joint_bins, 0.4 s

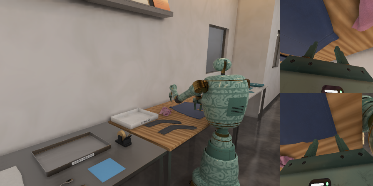R joints 90 -7 -102 103 110 -97 27, 294 101 99, 0 0 -100, -91 -41 0, 57. L joints 56 17 -23 67 70 -106 17, 657 224 102, 33 -21 -92, 52 85 -1, 57. Torso joints 323. Base. Camera -1367 1128 706, 95 -22 -22, -22 -97 -1

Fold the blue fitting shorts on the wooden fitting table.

107 118 118 111 108 132 98 132 144 115 121 66 115 169 67 131 128 128 128 128
